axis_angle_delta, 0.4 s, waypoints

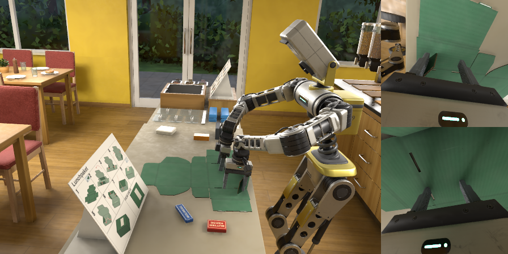R 452 -88 16, 16 0 -99, 0 100 0, 70. L 420 175 45, 12 0 -99, 99 -1 12, 71. Base. Camera 639 1403 762, -2 -94 -34, -100 1 3

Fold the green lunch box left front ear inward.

right position: -0.1 -0.1 -0.3; rotation: -0.03 0.86 0.51 0.2
left position: 3.0 -5.4 0.2; rotation: -0.01 1.00 -0.01 2.4; gripper: 7.0
base: 0.0 0.0 0.0
